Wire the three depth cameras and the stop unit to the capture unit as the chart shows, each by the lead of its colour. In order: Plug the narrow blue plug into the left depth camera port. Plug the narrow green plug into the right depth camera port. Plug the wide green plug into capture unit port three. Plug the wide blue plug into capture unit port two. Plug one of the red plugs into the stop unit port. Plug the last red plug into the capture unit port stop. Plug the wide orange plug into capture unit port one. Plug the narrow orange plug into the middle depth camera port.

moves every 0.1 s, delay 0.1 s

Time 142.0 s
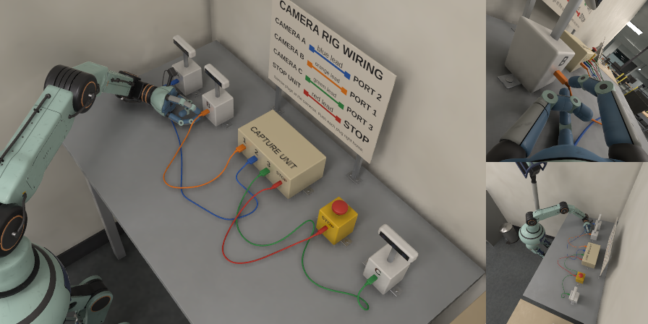C550 R463780528590506457457489410022t500528602i513506644m486503644e392721490

Ri497499501m497505504
Rt500500501m499503504
Rm501501503
Ri499499500m504497500
Rt500500501m504497498
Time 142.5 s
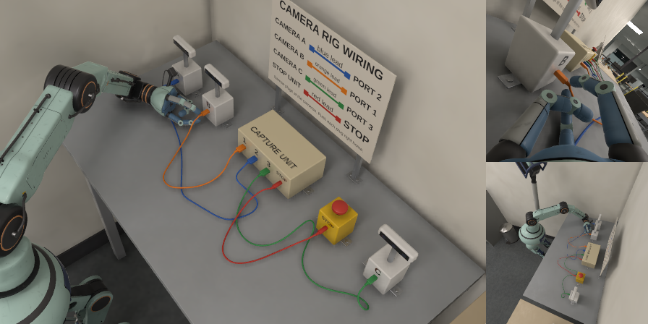C550 R463780528590506457457489410024t500528601i512506646m484508649e392721490

Ri500500501m503498498
Rm502500498
hold
R499500500
R495500503i499501500
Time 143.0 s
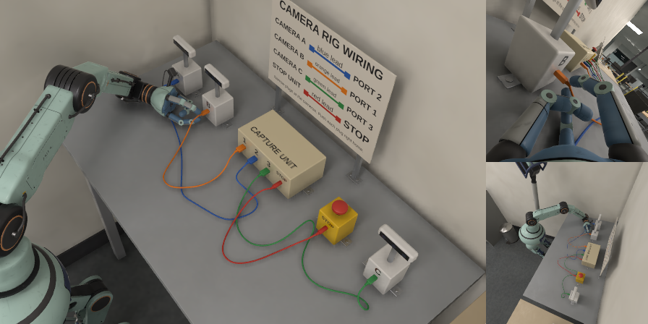C550 R463780528590506457457489410021t500528603i512506647m487506647e392721490

R490499507
R486497509m501501500
R484493510
R482483506
R480472499
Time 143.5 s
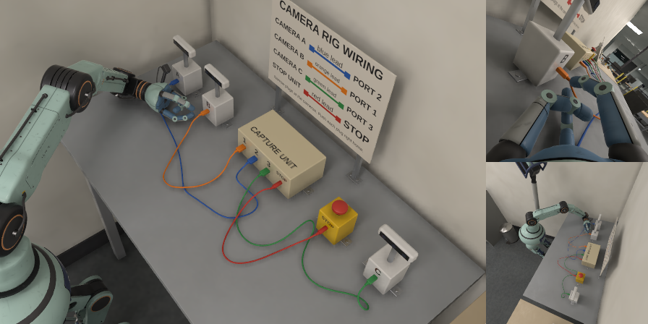C550 R457778532590506457457489410021t500528602i512507647m488507647e389722491

R477466490
R475462483t500500499
R477463478
R479466476
R482472479
